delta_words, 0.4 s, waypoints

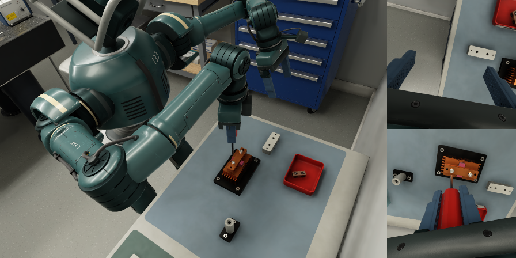R 31 502 438, -1 100 -1, 18 1 98, 24. L 195 528 646, 26 95 -19, -58 0 -82, 102. Base. Camera 704, -10 73 68, 99 13 0

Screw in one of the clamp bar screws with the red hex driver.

R down 16 tipaway 0 close 24 L left 1 down 1 B500500500
